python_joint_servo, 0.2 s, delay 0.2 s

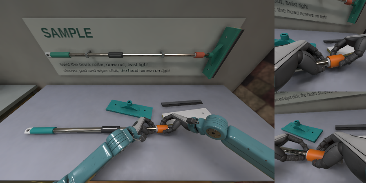R joints 19 55 -31 127 54 -52 70, 413 -143 61, -15 72 -68, 97 -4 -25, 35, tips 14 20 124, 21 68 126, 4 71 125. L joints 18 13 -49 119 5 -56 77, 409 -83 52, 2 -77 -64, -100 -3 0, 13, tips 8 -32 124, 21 -61 125, 4 -59 125. Torso joints 269. Base. Head 0 41. Camera 167 0 532, 75 0 -66, 0 -100 0
right.servo_j([0.329, 0.956, -0.533, 2.224, 0.944, -0.904, 1.227])
right.gripper.move(0.035)
right.move_thumb(0.014, 0.020, 0.124)
right.move_index(0.021, 0.068, 0.126)
right.move_middle(0.004, 0.071, 0.125)
left.servo_j([0.321, 0.224, -0.856, 2.075, 0.082, -0.985, 1.336])
left.gripper.move(0.013)
left.move_thumb(0.008, -0.032, 0.124)
left.move_index(0.021, -0.061, 0.125)
left.move_middle(0.004, -0.059, 0.125)
torso.move(0.269)
base.move(0.000, 0.000, 0.000)
head.move(0.001, 0.720)

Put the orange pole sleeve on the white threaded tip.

right.servo_j([0.329, 0.957, -0.532, 2.224, 0.946, -0.904, 1.227])
right.gripper.move(0.044)
right.move_thumb(0.014, 0.014, 0.124)
right.move_index(0.021, 0.074, 0.126)
right.move_middle(0.004, 0.077, 0.125)
left.servo_j([0.322, 0.227, -0.855, 2.079, 0.084, -0.989, 1.335])
left.gripper.move(0.000)
left.move_thumb(0.012, -0.049, 0.119)
left.move_index(0.021, -0.049, 0.121)
left.move_middle(0.005, -0.054, 0.122)
